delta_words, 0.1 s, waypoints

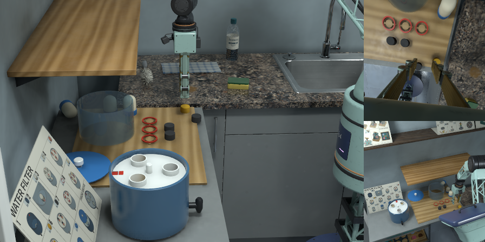R 12 821 1931, 0 100 -2, -5 2 100, 54. Camera 946, 0 45 90, 100 0 0

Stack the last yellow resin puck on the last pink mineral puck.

R right 3 down 31 away 51 tipaway 1
